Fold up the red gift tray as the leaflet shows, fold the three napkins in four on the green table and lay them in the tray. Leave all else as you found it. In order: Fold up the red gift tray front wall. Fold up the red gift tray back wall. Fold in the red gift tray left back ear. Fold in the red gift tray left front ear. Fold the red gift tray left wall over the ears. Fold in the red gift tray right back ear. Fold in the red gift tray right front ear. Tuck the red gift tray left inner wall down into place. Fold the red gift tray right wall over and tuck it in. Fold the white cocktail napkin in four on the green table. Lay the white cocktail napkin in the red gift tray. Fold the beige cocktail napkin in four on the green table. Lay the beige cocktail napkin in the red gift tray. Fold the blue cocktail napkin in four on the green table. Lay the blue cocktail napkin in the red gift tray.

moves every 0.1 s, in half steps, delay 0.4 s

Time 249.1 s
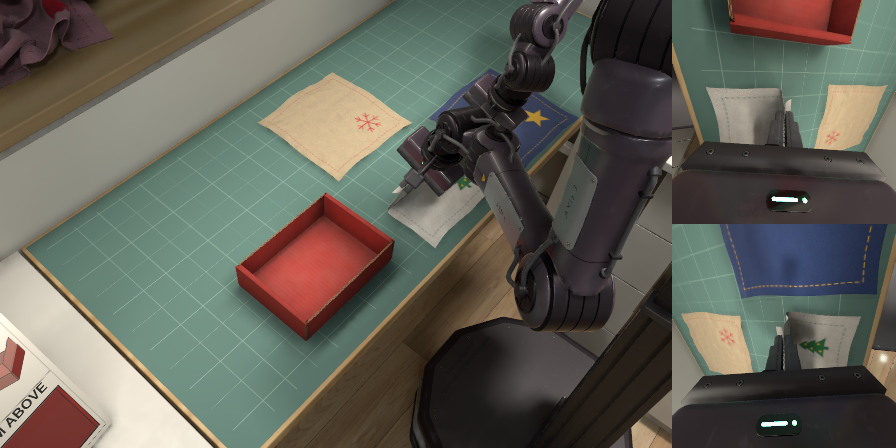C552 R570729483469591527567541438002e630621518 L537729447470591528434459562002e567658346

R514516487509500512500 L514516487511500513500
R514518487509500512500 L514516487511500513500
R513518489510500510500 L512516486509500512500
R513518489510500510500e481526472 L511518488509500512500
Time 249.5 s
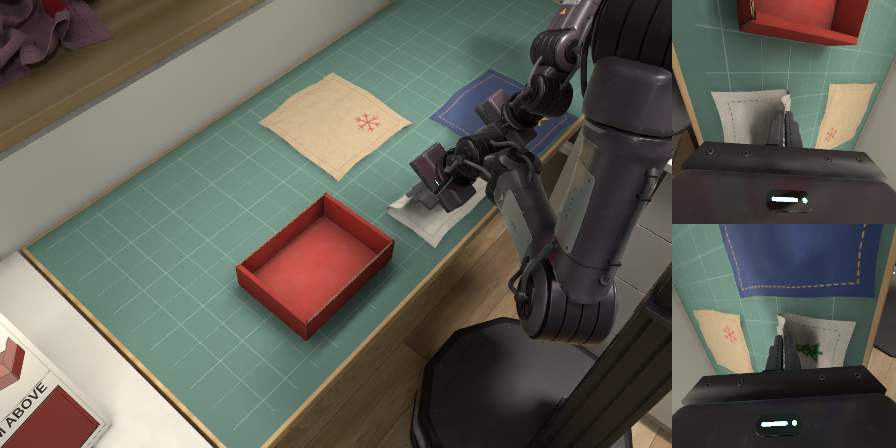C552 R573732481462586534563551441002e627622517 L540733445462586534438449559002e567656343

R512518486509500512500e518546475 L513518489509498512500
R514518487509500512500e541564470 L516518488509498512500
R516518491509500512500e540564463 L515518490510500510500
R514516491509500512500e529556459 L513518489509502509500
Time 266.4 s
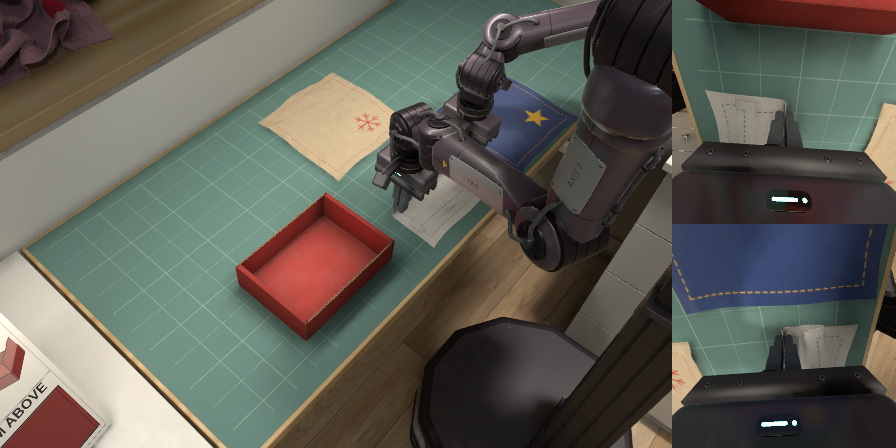C552 R569746484500600500573500432002e644653488 L536747450500600500427500568002e573662373

R506484497 L504490493
R509474491 L506476492
R511468488 L510466490
R514466487 L512464486
R517468484 L516468483
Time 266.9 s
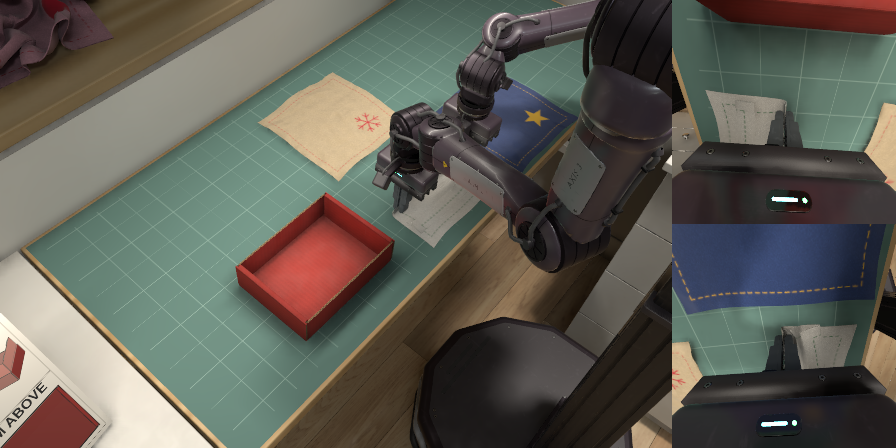C552 R570745484500600500573500432002e644653488 L536746450500600500427500568002e573662373

R517470484 L517470482
R517470484 L517470482
R516470483 L516470483
R515470485 L516470483
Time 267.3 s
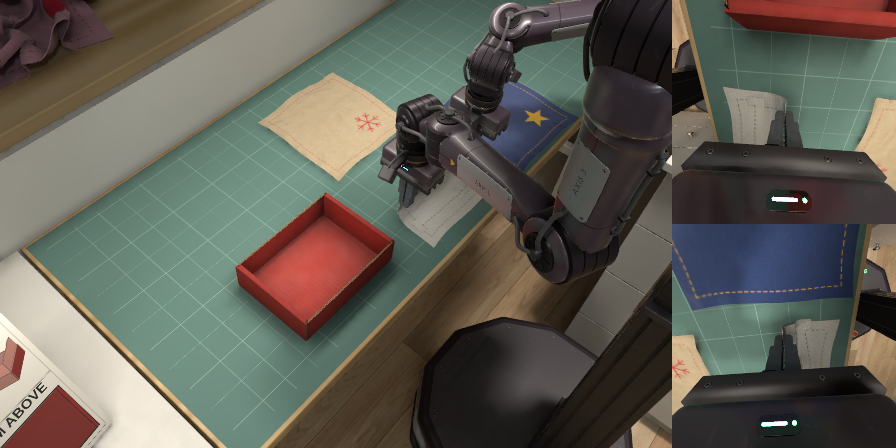C552 R572739482500600500573500432002e648654488 L538739447500600500427500568002e575662368

R513468489 L514466487
R508466489e496500500 L511466488
R507464488e482476550 L508466489
R507464490e471450591 L509464491
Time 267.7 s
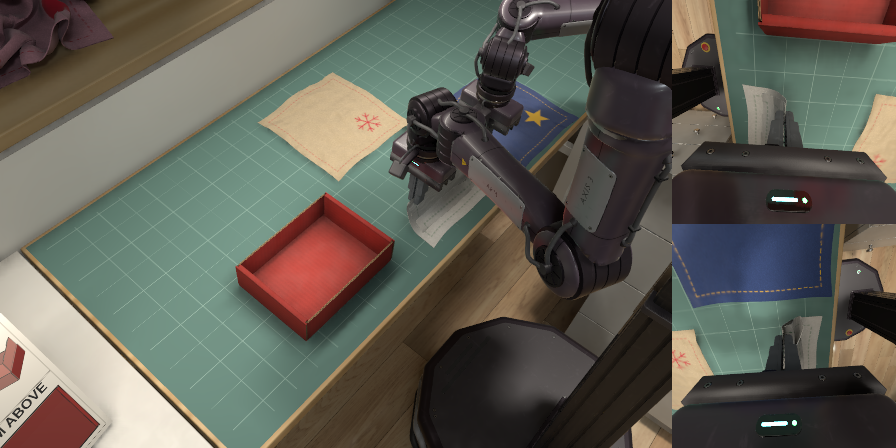C552 R576732479500600500573500432002e652654486 L542732444500600500427500568002e577661362

R509464496e470442590 L508464493
R510466494e472444573 L508464493
R510472494e477456551 L506470494
R506478497e483470532 L505478496
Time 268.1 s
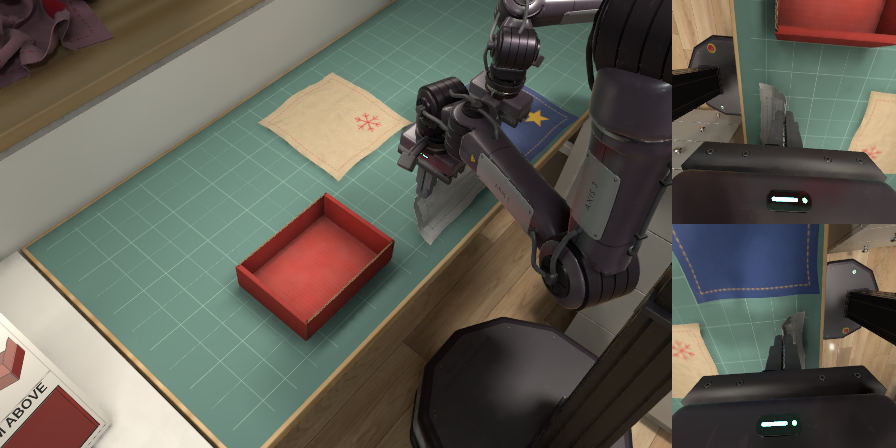C552 R577724476499600500573501432002e651653489 L544725441500600500427500568002e578660358

R504488497e489484517 L502488496
hold
hold
hold
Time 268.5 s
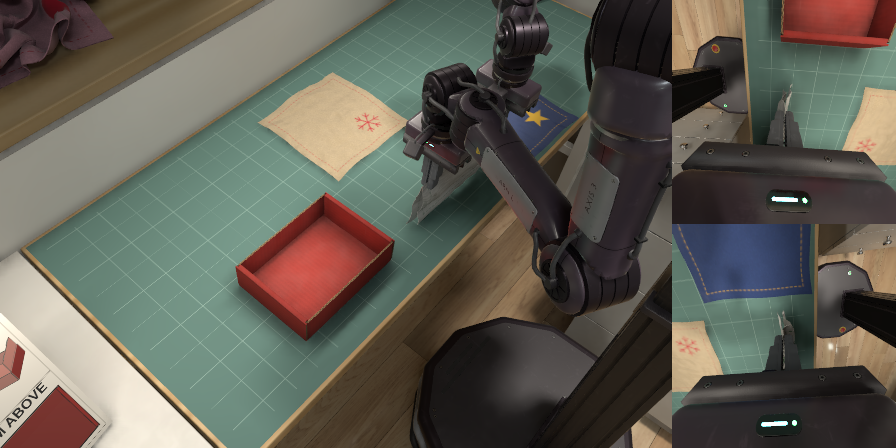C552 R579717475500600500573500432002e645640507 L546717441500600500427500568002e577660356

hold
hold
R502498496
hold
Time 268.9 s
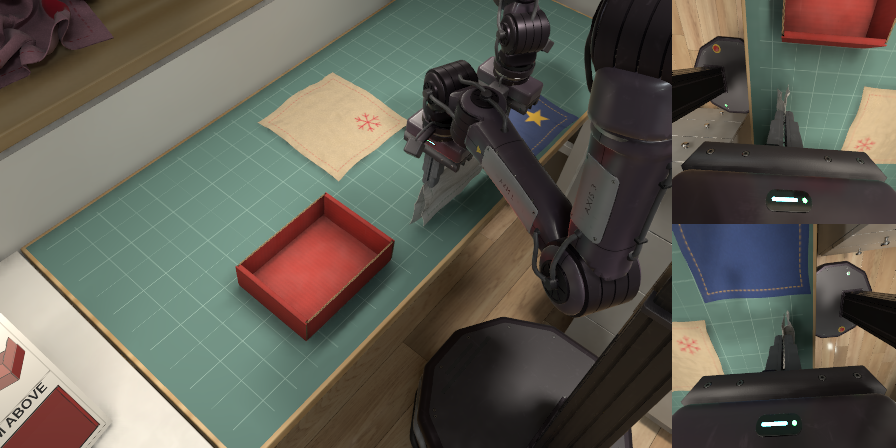C552 R579717475500600500573500432002e645639508 L545717441500600500427500568002e577660356

hold
hold
hold
hold
